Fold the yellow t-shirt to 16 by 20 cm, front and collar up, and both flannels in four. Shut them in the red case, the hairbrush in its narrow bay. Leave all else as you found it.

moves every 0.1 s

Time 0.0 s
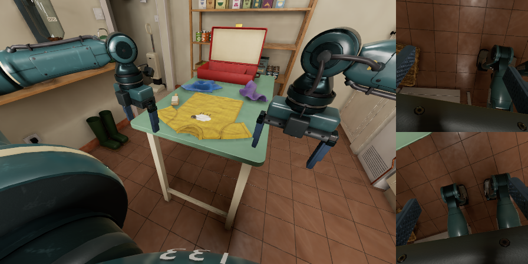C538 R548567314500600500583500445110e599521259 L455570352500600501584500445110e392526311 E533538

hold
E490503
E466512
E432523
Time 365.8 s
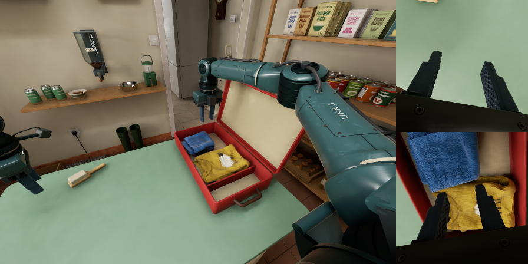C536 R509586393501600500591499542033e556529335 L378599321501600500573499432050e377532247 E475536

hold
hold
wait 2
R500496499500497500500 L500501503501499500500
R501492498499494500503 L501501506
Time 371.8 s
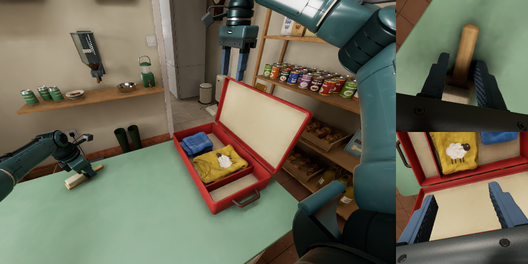C536 R526534372501600500457500590064e575507323 L385630359506597524580510441032e408560277 E474535

hold
L499500500
hold
hold
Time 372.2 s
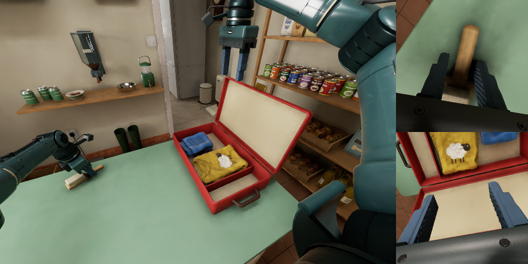C536 R526534372501600500457500590064e575507323 L385630359506597524580510441032e409560278 E474535

L500500500501500501494
hold
L499500500500500500500
hold
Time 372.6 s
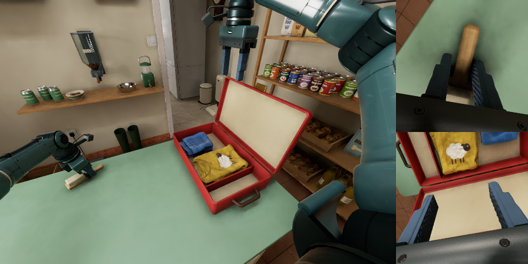C536 R526534372501600500457500590064e575507323 L385630359505597525580511441026e407559277 E474535

L501501500
hold
L500500500500500500495
L500500500
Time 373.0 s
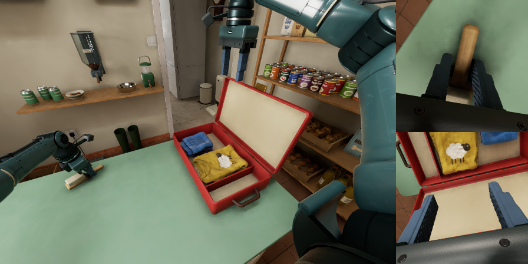C536 R526534372501600500457500590064e575507323 L385630359505597524580511441024e408560277 E474535

hold
hold
L500500500500500500495
hold
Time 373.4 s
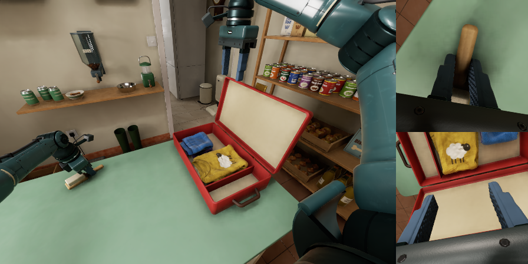C536 R526534372501600500457500590064e575507323 L385630359505597524580511441018e408560277 E474535

L500500500500500500491
L500500500500500500491
L500501500
hold
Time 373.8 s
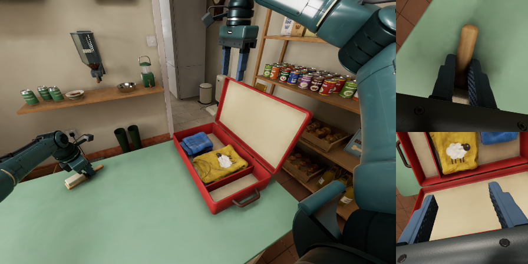C536 R526534372501600500457500590064e575507323 L385630359505597524580511441017e408560277 E474535

hold
hold
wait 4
L500496499
L501490498
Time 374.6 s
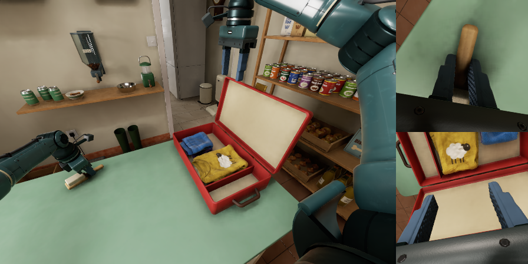C536 R526534372501600500457500590064e575507323 L385630359505597524580511441017e406559277 E474535

L500486498
L502486497e486485494
L503485496500501500500
L504485494
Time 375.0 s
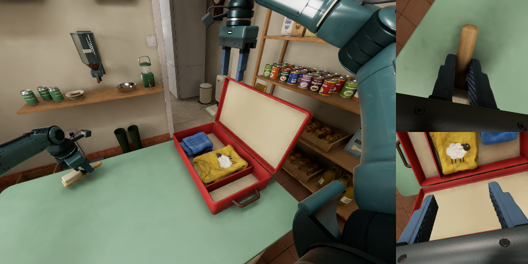C536 R526534372501600500457500590064e575507323 L386623358505597525579511440017e399553273 E474535

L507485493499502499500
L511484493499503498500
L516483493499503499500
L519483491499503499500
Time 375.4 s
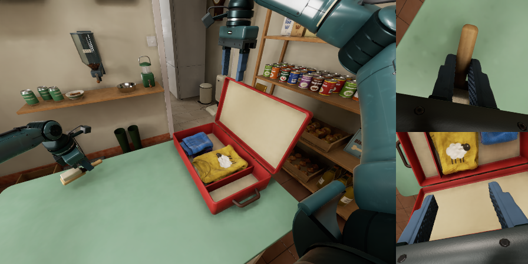C536 R526534372501600500457500590064e575508323 L391616355507597524577510437017e394548269 E474535

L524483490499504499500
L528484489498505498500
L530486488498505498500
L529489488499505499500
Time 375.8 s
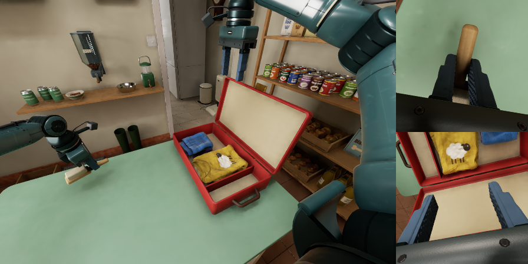C536 R526534372501600500457500590064e575508323 L401610351510597521573507432017e390542265 E474535

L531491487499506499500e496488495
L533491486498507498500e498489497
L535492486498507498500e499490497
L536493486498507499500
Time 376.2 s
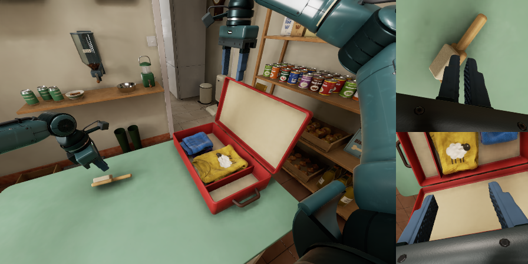C536 R526534372501600500457500590064e575507323 L417605344514597518566505425008e388537264 E474535

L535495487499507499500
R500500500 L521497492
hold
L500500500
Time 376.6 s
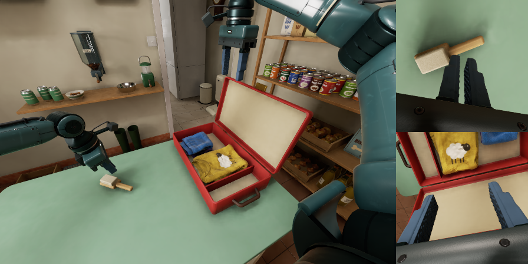C536 R526534372501600500457500590064e575507323 L425604341515597517562504422008e389536264 E474535

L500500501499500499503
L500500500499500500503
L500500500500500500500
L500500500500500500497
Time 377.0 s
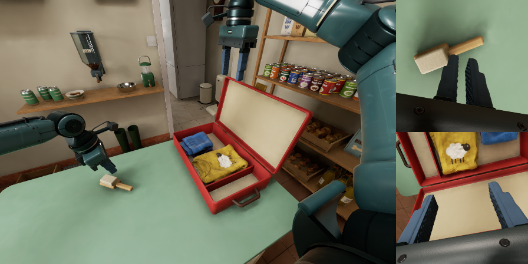C536 R526534372501600500457500590064e575507323 L425604341516597517562503422010e389536264 E474535

hold
hold
L500501500500503501503
L500502500500505501504
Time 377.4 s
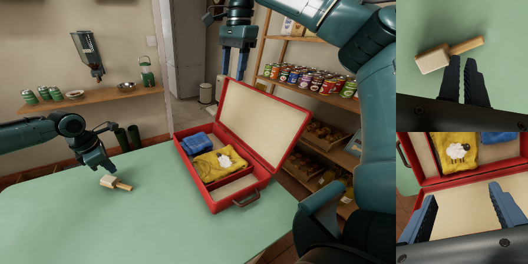C536 R526534372501600500457500590064e575507323 L425604341515598516560504420009e389536264 E474535

L500503500499507501500
L499503501499508502503
L499503501499509502500
L500504501499510503504
